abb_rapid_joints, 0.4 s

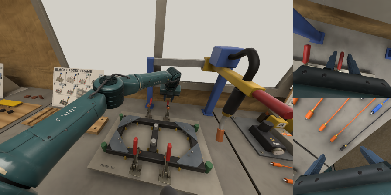R joints 103 126 -99 129 -95 96 -147, 192 -496 73, 1 0 -100, -50 -87 0, 110. L joints 95 -6 -100 40 -96 71 -131, 662 -20 109, 39 0 -92, 0 -100 0, 33. Torso joints 376. Base. Camera 117 17 462, 83 16 -54, 19 -98 0
T_ROB_R: MoveAbsJ [103.2,125.5,-98.5,128.6,-94.7,95.9,-146.8], vmax, fine, tool0;
T_ROB_R: g_MoveTo 110.0;
T_ROB_L: MoveAbsJ [95.0,-5.6,-100.1,40.3,-95.6,71.1,-131.4], vmax, fine, tool0;
T_ROB_L: g_MoveTo 32.8;
Set_torso [375.6];
Set_base [0.0,0.0,0.0];

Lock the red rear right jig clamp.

T_ROB_R: MoveAbsJ [103.2,125.5,-98.6,128.5,-94.7,95.8,-146.9], vmax, fine, tool0;
T_ROB_L: MoveAbsJ [92.4,-7.8,-101.1,36.1,-96.7,68.3,-132.8], vmax, fine, tool0;
T_ROB_L: g_MoveTo 0.0;
